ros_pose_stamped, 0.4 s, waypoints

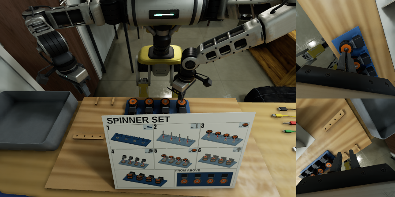R 352 -322 191, 0 1 -100, -43 -90 -1, 24. L 295 90 97, 0 -1 -100, 76 -66 0, 4. Base. Camera 701 -24 593, -62 -6 -78, -5 100 -4
right_pose: {position: {x: 0.3515, y: -0.3218, z: 0.1907}, orientation: {x: -0.975, y: 0.220, z: 0.000, w: 0.003}}
right_gripper: {position: 0.0236}
left_pose: {position: {x: 0.2954, y: 0.0903, z: 0.0966}, orientation: {x: 0.910, y: 0.415, z: -0.001, w: 0.002}}
left_gripper: {position: 0.0044}
base: {forward: 0.0000, left: 0.0000, turn_left: 0.000}

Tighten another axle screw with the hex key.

right_pose: {position: {x: 0.3516, y: -0.3217, z: 0.1907}, orientation: {x: -0.975, y: 0.220, z: 0.000, w: 0.003}}
left_pose: {position: {x: 0.2939, y: 0.0921, z: 0.0955}, orientation: {x: 0.945, y: 0.327, z: -0.005, w: 0.003}}
left_gripper: {position: 0.0002}
